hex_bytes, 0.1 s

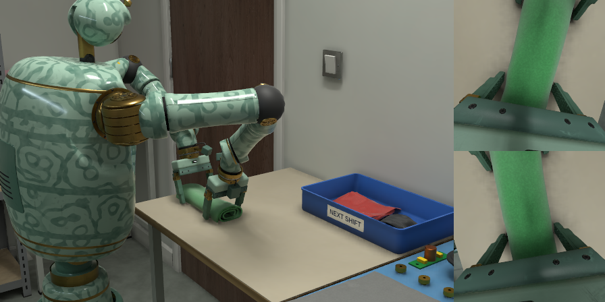R -27 675 1681, -18 94 27, 84 1 54, 97. L -104 676 1809, 18 94 -28, -84 0 -54, 97. Base. Camera 1491, -1 28 96, 100 2 0

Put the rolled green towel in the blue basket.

8008008008008008005FA80080080080080080060C800800800
